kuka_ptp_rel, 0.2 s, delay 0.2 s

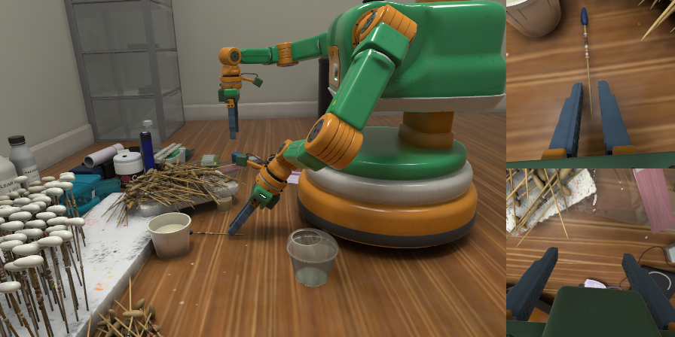R joints 74 49 -75 90 79 -93 39, 397 -227 180, 0 -1 -100, 0 -100 1, 80. L joints 33 35 -88 103 -3 -66 87, 371 103 22, 60 -3 -80, -5 -100 0, 18. Torso joints 84. Camera 268 829 428, 7 -94 -33, -100 -6 -4

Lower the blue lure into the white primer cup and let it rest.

R: PTP_REL {A1 -0.01, A2 -0.06, A3 -0.02, A4 -0.10, A5 -0.01, A6 0.00, A7 -0.04}
L: PTP_REL {A1 -0.52, A2 -0.69, A3 -0.07, A4 -1.50, A5 -0.63, A6 0.82, A7 0.36}
